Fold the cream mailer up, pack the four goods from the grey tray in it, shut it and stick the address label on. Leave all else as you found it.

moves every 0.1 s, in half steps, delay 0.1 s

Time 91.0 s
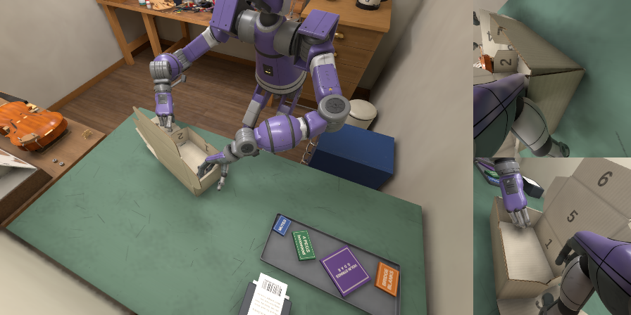C553 R436663412501598482508482402034t515514609i515580610m506543574r490540566e432647512 L479679356470569435572472437066t515493624i521412626m504412625r487412621e579619384

R491556490502506501500
R494542484 Li509485497
R501528466500494500500 Li509489498
R513520449500484500500 Li509492499
R521514444500476500500 Li509495500
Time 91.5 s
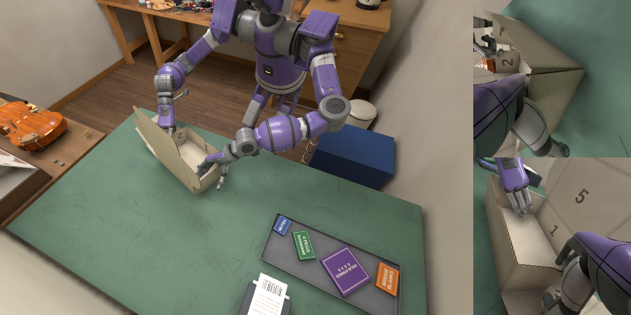C553 R435675409501599483503483401034t515513609i515581610m506543574r490540566e435651511 L479679357469570435572473436072t515493624i521402624m504412625r487412621e579619384

R530514450500470500500 Li509498500
R537518459500468500500 Li509500500
R542518468500466500500 Li509502501
R545514475500464500500r501500501 Li509503501
R547510481501464498500 Li509505501
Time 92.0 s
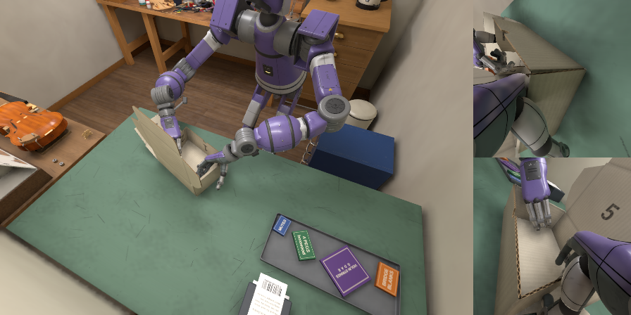C553 R443679397505598483530482406034t515513609i515581610m506543574r490540566e437651498 L478679357468570436572474436071t515494624i521403624m504412625r487412621e579619384

R551512487503464499500 Li508506501
R552510496500468500500 Li508508501
R537506500500478500500r499500500 Li508509501
R510498502 Li508511502
R474482500500508500500t501500500 Li508512502
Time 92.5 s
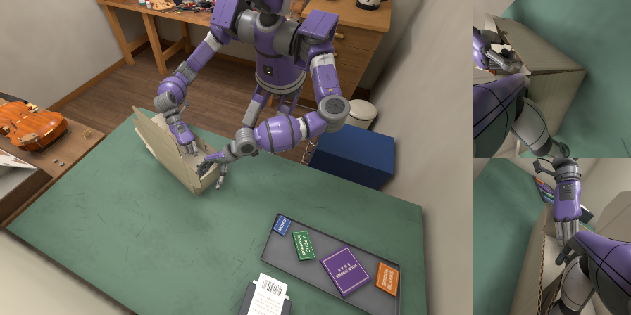C553 R455681395509598485555482418034t515513609i515581610m506543574r491540567e439651491 L478679357468570436572474436070t515494624i521405624m504412625r487412621e579619384

R450464501500520500500 Li507513502
R455434503500528500500 Li507513501
R476412505500528500500 Li507514501
R487404505500528500500
R479414509503528499500e476466505
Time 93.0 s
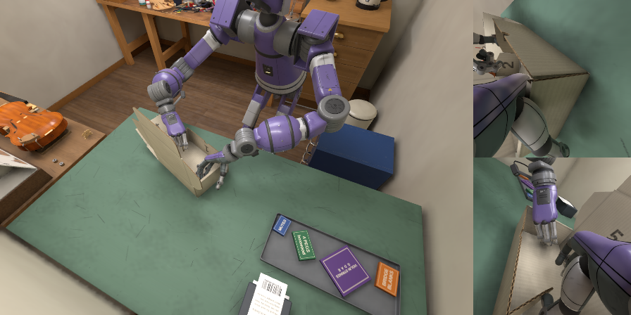C553 R448668396507598484542482411034t515513609i515581610m506543574r490540566e435647494 L478679357468570436572473436064t515494624i522418626m504412625r487412621e579619384

R454440518503528499500e475468518 Li505497500
R431460525500526500500 Li505493500
R451484519 Li505489500
R480496507500504500500 Li505485501
Li505482501
